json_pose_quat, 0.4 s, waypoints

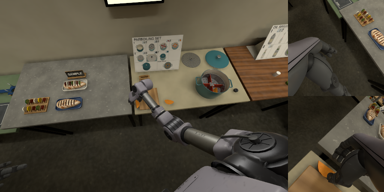R 510 -175 81, -5 -13 -99, 35 92 -14, 37, tips 15 21 124, 23 73 125, 5 73 125, -11 40 66, -27 38 59. L 426 385 446, 3 -51 -86, -47 -77 44, 96, tips 15 12 123, 26 -105 124, 5 -106 125, -16 -106 122, -40 -102 103. Base. Head -35 66. Camera 209 -34 933, 33 -23 -91, -57 -82 0
{"right": {"position": [0.510, -0.175, 0.081], "rotation": [0.013, -0.182, -0.981, 0.069], "gripper": 0.037, "thumb": [0.015, 0.021, 0.124], "index": [0.023, 0.073, 0.125], "middle": [0.005, 0.073, 0.125], "ring": [-0.011, 0.040, 0.066], "little": [-0.027, 0.038, 0.059]}, "left": {"position": [0.426, 0.385, 0.446], "rotation": [0.254, 0.937, -0.228, 0.079], "gripper": 0.096, "thumb": [0.015, 0.012, 0.123], "index": [0.026, -0.105, 0.124], "middle": [0.005, -0.106, 0.125], "ring": [-0.016, -0.106, 0.122], "little": [-0.040, -0.102, 0.103]}, "base": [0.000, 0.000, 0.000], "head": [-0.612, 1.152]}

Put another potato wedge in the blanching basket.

{"right": {"position": [0.508, -0.182, 0.040], "rotation": [0.000, -0.214, -0.977, 0.000], "gripper": 0.041, "thumb": [0.015, 0.019, 0.124], "index": [0.023, 0.075, 0.125], "middle": [0.005, 0.075, 0.125], "ring": [-0.012, 0.040, 0.065], "little": [-0.027, 0.037, 0.059]}}
